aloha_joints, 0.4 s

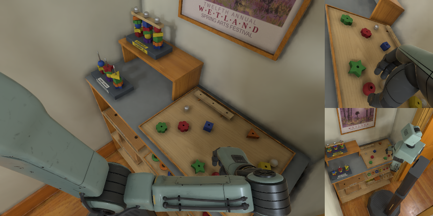R joints 72 12 95 38 -104 -80, 335 -376 73, 0 0 -100, 94 33 0, 47, tips 19 23 149, 31 89 150, 8 90 149, -13 48 79. Torso joints 833. Base. Camera 55 -283 678, 59 25 -76, 39 -92 0
[1.248, 0.212, 1.659, 0.670, -1.820, -1.399, 0.41, 0.019, 0.023, 0.149, 0.031, 0.089, 0.150, 0.008, 0.090, 0.149, -0.013, 0.048, 0.079, 0.833, 0.000, 0.000, 0.000]

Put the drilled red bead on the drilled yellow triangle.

[1.248, 0.207, 1.613, 0.664, -1.781, -1.431, 0.41, 0.019, 0.023, 0.148, 0.031, 0.089, 0.149, 0.008, 0.090, 0.149, -0.013, 0.048, 0.080, 0.833, 0.000, 0.000, 0.000]
